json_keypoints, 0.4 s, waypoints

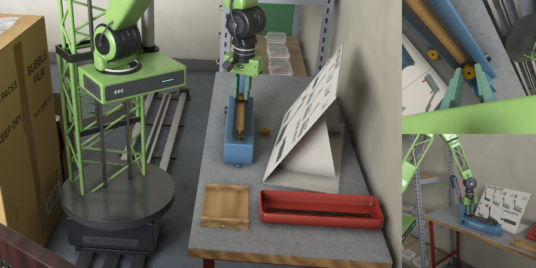R 619 141 85, 0 0 -100, -87 -50 0, 25. Base. Camera 1802 -841 757, -72 51 -46, 57 82 2
{"arm": {"points": [619.2, 140.9, 204.7, 638.2, 151.9, 84.6, 599.3, 129.7, 84.8]}, "base": [0.0, 0.0, 0.000]}

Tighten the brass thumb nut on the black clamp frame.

{"arm": {"points": [619.4, 140.7, 204.8, 636.2, 138.4, 84.8, 601.6, 143.4, 84.9]}}
